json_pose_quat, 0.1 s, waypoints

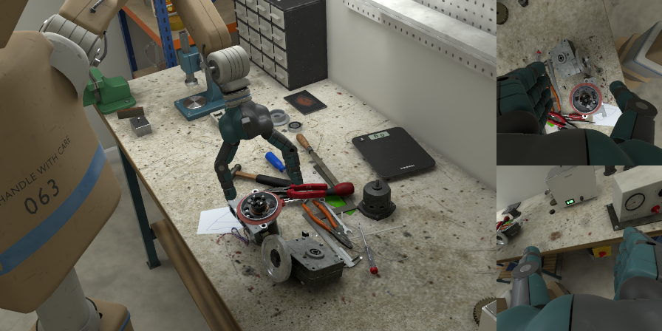R 595 -336 169, 52 72 -46, 66 -68 -32, 156, tips 0 -96 181, 43 93 184, 14 93 184, -14 93 184, -43 93 184. L 326 370 224, 30 -30 -91, -87 -48 -12, 124, tips 0 76 180, 43 -73 184, 14 -73 184, -14 -73 184, -43 -73 184. Camera 712 -650 1046, -31 75 -58, 95 31 -10
{"right": {"position": [0.595, -0.336, 0.169], "rotation": [0.319, -0.820, -0.244, -0.409], "gripper": 0.156, "thumb": [0.000, -0.096, 0.181], "index": [0.043, 0.093, 0.184], "middle": [0.014, 0.093, 0.184], "ring": [-0.014, 0.093, 0.184], "little": [-0.043, 0.093, 0.184]}, "left": {"position": [0.326, 0.370, 0.224], "rotation": [0.054, 0.834, -0.507, 0.211], "gripper": 0.124, "thumb": [0.000, 0.076, 0.180], "index": [0.043, -0.073, 0.184], "middle": [0.014, -0.073, 0.184], "ring": [-0.014, -0.073, 0.184], "little": [-0.043, -0.073, 0.184]}}

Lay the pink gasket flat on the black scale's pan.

{"right": {"position": [0.594, -0.335, 0.169], "rotation": [0.318, -0.819, -0.243, -0.410]}, "left": {"position": [0.312, 0.377, 0.205], "rotation": [0.040, 0.804, -0.542, 0.243], "gripper": 0.123, "index": [0.043, -0.073, 0.183], "middle": [0.014, -0.073, 0.183], "ring": [-0.014, -0.073, 0.183], "little": [-0.043, -0.073, 0.183]}}
